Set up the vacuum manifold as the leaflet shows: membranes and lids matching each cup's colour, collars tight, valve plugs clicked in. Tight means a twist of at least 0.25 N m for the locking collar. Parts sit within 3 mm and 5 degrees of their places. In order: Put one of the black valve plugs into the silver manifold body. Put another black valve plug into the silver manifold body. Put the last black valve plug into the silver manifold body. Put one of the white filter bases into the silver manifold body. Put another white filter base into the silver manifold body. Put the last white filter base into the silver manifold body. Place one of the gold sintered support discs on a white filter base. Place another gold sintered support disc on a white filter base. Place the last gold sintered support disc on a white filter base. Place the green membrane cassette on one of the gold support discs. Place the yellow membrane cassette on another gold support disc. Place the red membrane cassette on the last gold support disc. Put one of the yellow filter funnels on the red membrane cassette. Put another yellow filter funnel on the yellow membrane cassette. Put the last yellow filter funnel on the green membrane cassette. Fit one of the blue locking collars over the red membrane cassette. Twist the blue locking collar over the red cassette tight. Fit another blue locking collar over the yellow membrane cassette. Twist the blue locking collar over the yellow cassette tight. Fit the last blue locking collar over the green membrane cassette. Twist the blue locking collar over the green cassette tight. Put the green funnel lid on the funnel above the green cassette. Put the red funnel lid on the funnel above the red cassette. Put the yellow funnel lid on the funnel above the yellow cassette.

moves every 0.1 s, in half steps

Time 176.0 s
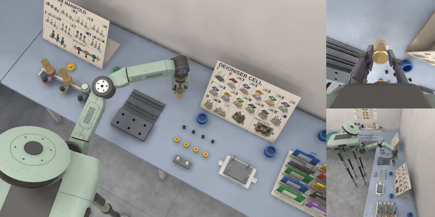C567 R511911454500600501600500491036e426860431

R407452507
R401456507
R396462507
R395468506
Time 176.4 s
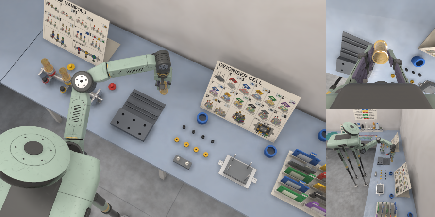C567 R489902455500600501600500491036e405853434

R396472507
R396474507
R394476508
R394478508
